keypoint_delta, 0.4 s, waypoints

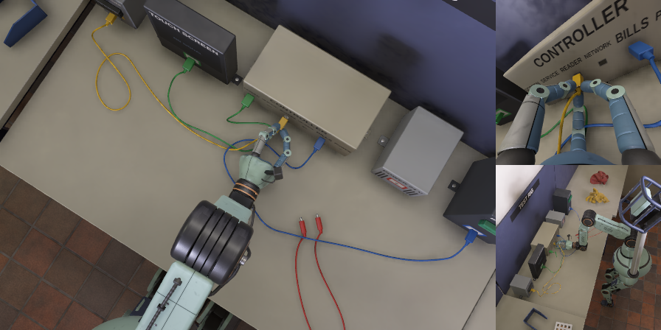R 76 1135 209, 46 16 87, 36 87 -35, 9, tips 0 -12 145, 10 7 145, -12 7 145. Base. Camera 1184, 0 99 11, 100 0 0

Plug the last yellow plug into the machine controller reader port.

R507498506502503498496487505t500514493i483489489m520488489 B500500499
